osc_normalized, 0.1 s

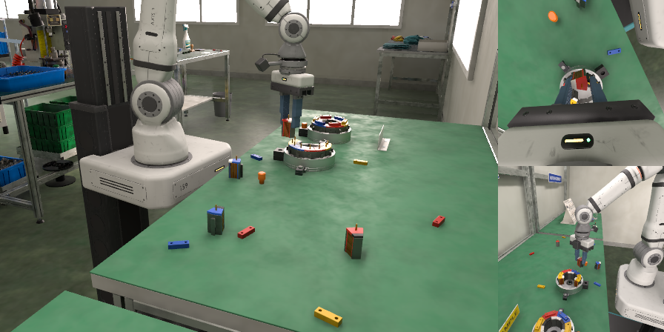R 379 136 123, 0 -1 -100, -92 40 0, 33. Base. Camera 848 -796 389, -50 79 -35, 84 54 1

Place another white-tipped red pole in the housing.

[-0.006, 0.146, -0.007, -0.001, 0.005, -0.087, 1.00, 0.000, 0.000, 0.000]
